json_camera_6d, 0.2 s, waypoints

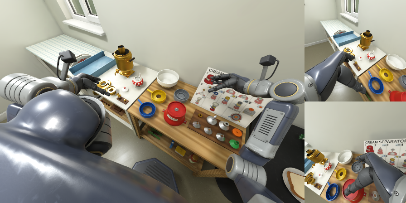R 293 -85 497, -74 11 66, 48 -61 64, 96, tips 15 -12 123, 21 106 124, 4 106 125, -13 107 122, -28 104 102. L -226 -67 456, 52 17 84, 62 60 -51, 96, tips 15 12 123, 21 -106 124, 4 -106 125, -13 -107 122, -28 -104 102. Base. Head 32 53. Camera 709, 0 -59 -80
{"right": {"position": [0.293, -0.085, 0.497], "rotation": [-0.469, -0.788, -0.398, 0.477, -0.605, 0.637], "gripper": 0.096, "thumb": [0.015, -0.012, 0.123], "index": [0.021, 0.106, 0.124], "middle": [0.004, 0.106, 0.125], "ring": [-0.013, 0.107, 0.122], "little": [-0.028, 0.104, 0.102]}, "left": {"position": [-0.226, -0.067, 0.456], "rotation": [0.584, -0.785, -0.205, 0.623, 0.596, -0.506], "gripper": 0.096, "thumb": [0.015, 0.012, 0.123], "index": [0.021, -0.106, 0.124], "middle": [0.004, -0.106, 0.125], "ring": [-0.013, -0.107, 0.122], "little": [-0.028, -0.104, 0.102]}, "base": [0.000, 0.000, 0.000], "head": [0.561, 0.933]}

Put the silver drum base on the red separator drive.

{"right": {"position": [0.299, -0.086, 0.498], "rotation": [-0.528, -0.756, -0.388, 0.470, -0.640, 0.608], "gripper": 0.096, "thumb": [0.015, -0.012, 0.123], "index": [0.021, 0.106, 0.124], "middle": [0.004, 0.106, 0.125], "ring": [-0.013, 0.107, 0.122], "little": [-0.028, 0.104, 0.102]}, "left": {"position": [-0.226, -0.067, 0.456], "rotation": [0.584, -0.785, -0.206, 0.623, 0.597, -0.505], "gripper": 0.096, "thumb": [0.015, 0.012, 0.123], "index": [0.021, -0.106, 0.124], "middle": [0.004, -0.106, 0.125], "ring": [-0.013, -0.107, 0.122], "little": [-0.028, -0.104, 0.102]}, "base": [0.000, 0.000, 0.000], "head": [0.561, 0.933]}
